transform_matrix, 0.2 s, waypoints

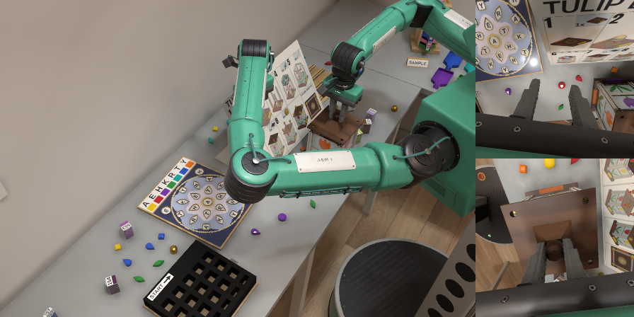R 395 158 212, -1 0 -100, 96 28 -1, 23. L 503 396 262, -1 0 -100, 7 -100 -1, 40. Base. Camera -318 1025 1176, 56 -39 -73, -58 -82 -1
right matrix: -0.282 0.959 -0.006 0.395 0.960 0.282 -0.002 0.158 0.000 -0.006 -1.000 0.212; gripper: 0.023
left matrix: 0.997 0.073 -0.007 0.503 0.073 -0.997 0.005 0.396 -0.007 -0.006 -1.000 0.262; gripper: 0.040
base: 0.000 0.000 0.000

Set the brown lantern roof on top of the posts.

right matrix: -0.281 0.960 -0.006 0.395 0.960 0.281 -0.002 0.159 0.000 -0.006 -1.000 0.207; gripper: 0.000
